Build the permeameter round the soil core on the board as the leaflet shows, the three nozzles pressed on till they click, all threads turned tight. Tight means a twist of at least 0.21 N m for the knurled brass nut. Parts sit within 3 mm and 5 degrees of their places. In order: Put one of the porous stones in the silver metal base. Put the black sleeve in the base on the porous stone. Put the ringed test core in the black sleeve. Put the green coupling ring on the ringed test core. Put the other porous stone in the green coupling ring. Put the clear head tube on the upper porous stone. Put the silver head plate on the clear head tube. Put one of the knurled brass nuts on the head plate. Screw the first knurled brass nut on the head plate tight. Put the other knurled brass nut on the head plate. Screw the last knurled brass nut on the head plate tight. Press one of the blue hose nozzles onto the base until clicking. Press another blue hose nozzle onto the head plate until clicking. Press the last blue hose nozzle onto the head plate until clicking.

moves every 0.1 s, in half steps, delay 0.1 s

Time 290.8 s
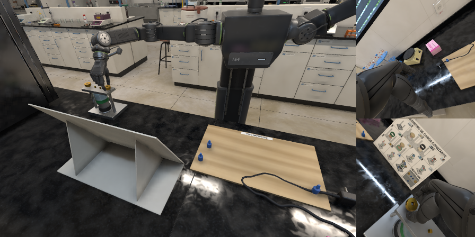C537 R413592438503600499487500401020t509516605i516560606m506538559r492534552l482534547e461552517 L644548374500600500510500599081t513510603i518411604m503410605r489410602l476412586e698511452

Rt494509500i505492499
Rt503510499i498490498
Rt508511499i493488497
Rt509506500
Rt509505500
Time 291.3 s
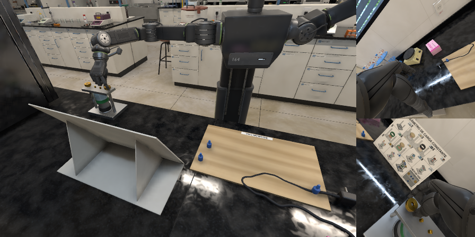C537 R413592438503600499487500401005t499528604i528552606m506538559r492534552l482534547e461552517 L644548374500600500510500599081t513510603i518411604m503410605r489410602l476412586e698511452

Rt509505500i494491497
Rt510505499i493491497
Rt511505498i492491496
Rt511506498i491491496
Rt511507497i492490496
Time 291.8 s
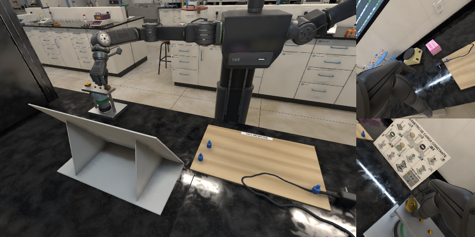C537 R413592438503600499487500401010t503524605i523554606m506538559r492534552l482534547e461552517 L644548374500600500510500599081t513510603i518411604m503410605r489410602l476412586e698511452

Rt511509498i494489497
Ri497489497
Rt505500500i498499500
Rt503497500i499502500
Rt502496500i499504500
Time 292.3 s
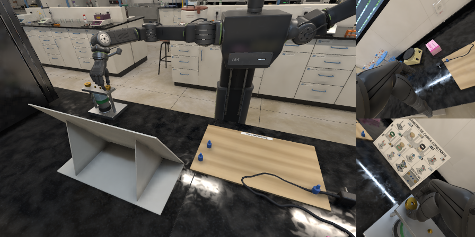C537 R413592438503600499487500401015t513520605i513557606m506538559r492534552l482534547e461552517 L644548374500600500510500599081t513510603i518411604m503410605r489410602l476412586e698511452

Rt498497499i501503499
Rt491499499i507500499
Rt485503500i513496500
Rt484507500i514493500
Rt491508500i509492500
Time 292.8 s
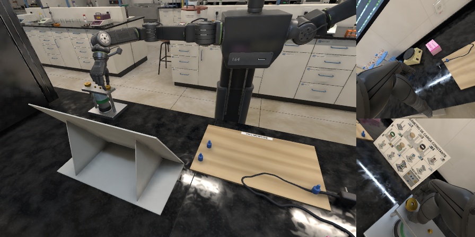C537 R413592438503600499487500401019t506517604i519559605m506538559r492534552l482534547e461552517 L644548374500600500510500599081t513510603i518411604m503410605r489410602l476412586e698511452

Rt499510500i501491499
Rt507511500i495489498
Rt509511499i493488497
Rt509505500i494490498
Ri494491497
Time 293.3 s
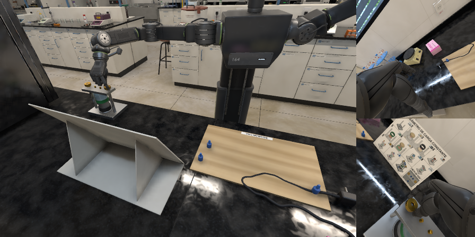C537 R413592438503600499487500401005t499528605i527552606m506538559r492534552l482534547e461552517 L644548374500600500510500599081t513510603i518411604m503410605r489410602l476412586e698511452

Rt509504499i492491496
Rt510505498i492491496
Rt511505498i492491496
Rt511507498i492491497
Rt511508498i493490497
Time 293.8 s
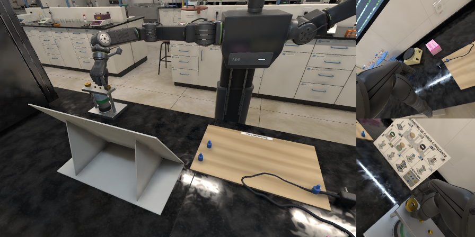C537 R413592438503600499487500401011t504523604i522555606m506538559r492534552l482534547e461552517 L644548374500600500510500599081t513510603i518411604m503410605r489410602l476412586e698511452

Rt510510497i495489497
hold
Rt503499500i498500500
R502498502t502496500i499503500
Rt500496500i499504500
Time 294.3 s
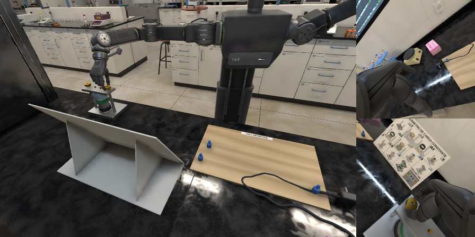C537 R413592438503600499487500401016t513520605i513557606m506538559r492534552l482534547e461552517 L644548374500600500510500599081t513510603i518411604m503410605r489410602l476412586e698511452

Rt494498499i505502499
Rt487502500i511498500
Rt484506500i515494500
Rt488508500i511492500
Rt496509500i504492499
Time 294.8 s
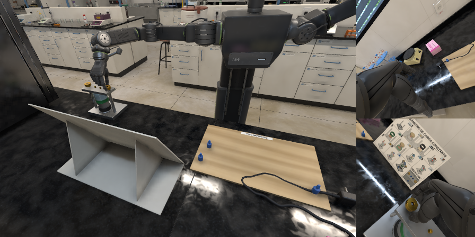C537 R413592438503600499487500401018t502518605i523558606m506538559r492534552l482534547e461552517 L644548374500600500510500599081t513510603i518411604m503410605r489410602l476412586e698511452

Rt504510500i497490498
Rt508511499i493488497
Rt509506500
Ri494491497
Rt509504499i494491497
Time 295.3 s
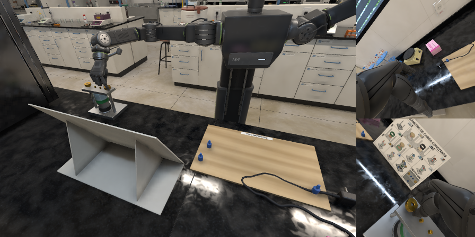C537 R413592438503600499487500401005t500527605i527552606m506538559r492534552l482534547e461552517 L644548374500600500510500599081t513510603i518411604m503410605r489410602l476412586e698511452

Rt510505499i493491497
Rt511505498i492491496
Rt511506498i492491496
Rt512507498i493490497
Ri495489497
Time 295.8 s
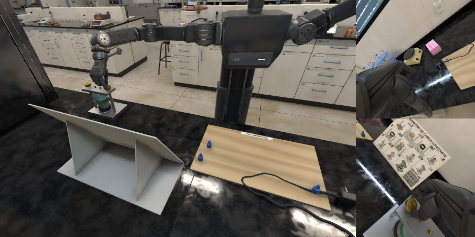C537 R413592438503600499487500401012t505523604i520556606m506538559r492534552l482534547e461552517 L644548374500600500510500599081t513510603i518411604m503410605r489410602l476412586e698511452

Rt509510497i497489497
Rt505499500i498499500
Rt503496500i498503500
Rt503495500i499504500
Rt498497499i502503499
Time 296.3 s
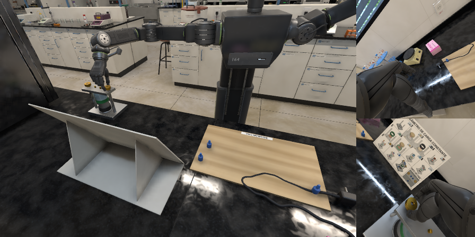C537 R413592438503600499487500401017t513519605i513558606m506538559r492534552l482534547e461552517 L644548374500600500510500599081t513510603i518411604m503410605r489410602l476412586e698511452

Rt490500500i509500500
Rt484505500i514495500
Rt485508500i514493500
Rt492509499i507492499
Rt501510500i499491499
